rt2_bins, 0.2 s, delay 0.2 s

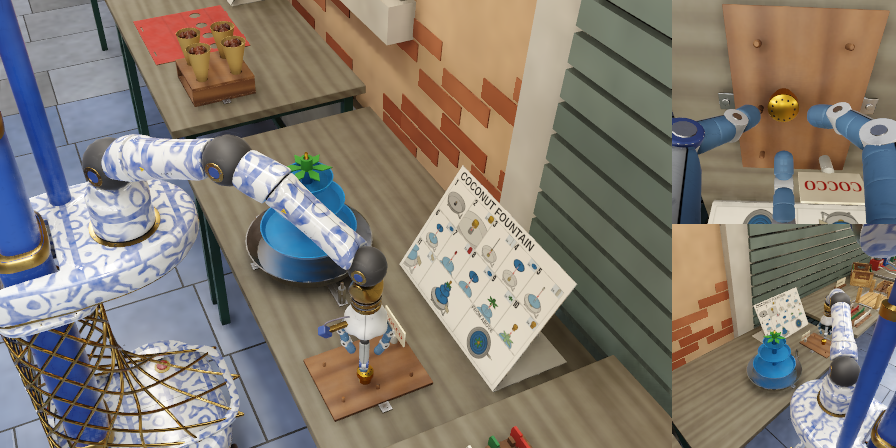R 428 -493 834, 0 -1 -100, 47 88 -1, 45, tips 0 -31 147, 26 15 147, -26 15 147. Base. Camera -23 -1359 2046, 31 69 -66, 91 -41 0

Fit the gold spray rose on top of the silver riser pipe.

0 128 128 113 128 128 128 173 128 128 128 128 128 128 128 128 128 128 128 128
